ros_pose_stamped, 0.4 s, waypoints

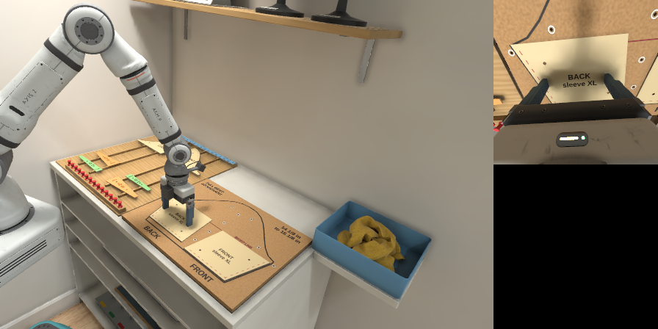R 384 -327 31, 1 0 -100, -34 -94 0, 110. Base. Camera -355 -787 665, 85 28 -45, 36 -93 10
pose: {position: {x: 0.3839, y: -0.3267, z: 0.0309}, orientation: {x: 0.985, y: -0.174, z: 0.003, w: 0.001}}
gripper: {position: 0.1100}
base: {forward: 0.0000, left: 0.0000, turn_left: 0.000}

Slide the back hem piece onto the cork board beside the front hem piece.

pose: {position: {x: 0.3677, y: -0.3287, z: 0.0277}, orientation: {x: 0.985, y: -0.172, z: 0.000, w: 0.003}}
base: {forward: -0.0001, left: 0.0000, turn_left: 0.000}
